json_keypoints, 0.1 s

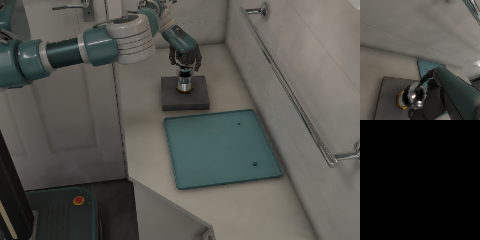R 568 72 131, 0 0 -100, 83 -56 0, 44, tips 16 6 124, 15 88 125, 6 43 69, -10 42 61, -22 40 54. Base. Camera 377 -1001 879, 12 73 -67, 99 -15 1
{"arm": {"points": [568.6, 71.7, 250.8, 541.8, 89.6, 130.9, 594.8, 54.1, 130.7], "thumb": [15.5, 6.4, 124.3], "index": [14.8, 87.6, 125.1], "middle": [6.1, 42.7, 69.4], "ring": [-10.0, 41.6, 61.1], "little": [-22.0, 39.8, 54.4]}, "base": [0.0, 0.0, 0.000]}

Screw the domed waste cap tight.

{"arm": {"points": [569.8, 70.8, 250.4, 537.2, 75.0, 130.6, 601.3, 66.8, 130.3], "thumb": [15.4, 6.0, 124.3], "index": [14.9, 88.0, 124.8], "middle": [6.1, 43.4, 73.1], "ring": [-10.0, 39.6, 65.1], "little": [-21.0, 39.3, 58.3]}, "base": [0.1, 0.0, 0.000]}
